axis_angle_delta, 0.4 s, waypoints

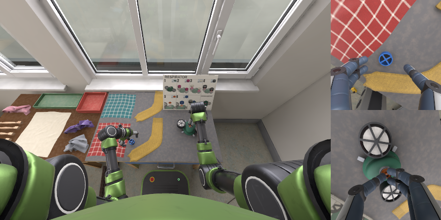R 491 -192 834, -21 11 -97, -86 46 24, 1, tips 0 -8 144, 12 11 146, -12 9 146. L 371 248 818, 0 0 -100, 57 -82 0, 79, tips 0 49 145, 12 -47 147, -12 -47 147. Base. Head 0 57. Camera 102 0 1633, 54 0 -84, 0 -100 0

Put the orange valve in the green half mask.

right position: 0.0 0.0 -0.3; gripper: 0.0; thumb: 0.0 0.1 0.0; index: 0.0 -0.1 0.0; middle: 0.0 -0.1 0.0
left position: 0.0 0.0 0.0; gripper: 7.9; thumb: 0.0 -0.1 0.0; index: 0.0 -0.1 0.0; middle: 0.0 0.0 0.0
base: 0.0 0.0 0.0
